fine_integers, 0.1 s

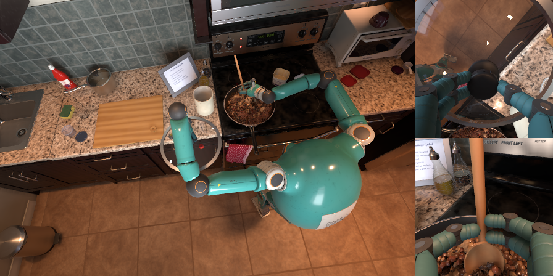R 651 57 102, 87 20 -45, 22 -97 0, 5, tips 0 -13 129, 12 9 131, -12 9 130. L 377 499 243, -1 -1 -100, 93 37 -1, 33, tips 0 26 145, 12 -24 146, -12 -24 146. Base. Camera -85 507 1124, 43 -9 -90, -37 -93 -8
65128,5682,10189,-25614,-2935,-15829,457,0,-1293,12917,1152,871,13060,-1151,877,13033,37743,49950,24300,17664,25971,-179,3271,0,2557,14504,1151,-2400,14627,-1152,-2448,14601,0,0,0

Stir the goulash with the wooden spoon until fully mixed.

59146,5225,10582,-25894,-2544,-15872,0,0,434,11680,1152,-567,12147,-1152,-515,12090,37684,49899,24568,17664,25971,-168,1786,0,-395,13276,1152,-45,13734,-1152,95,13537,-13,-2,-2
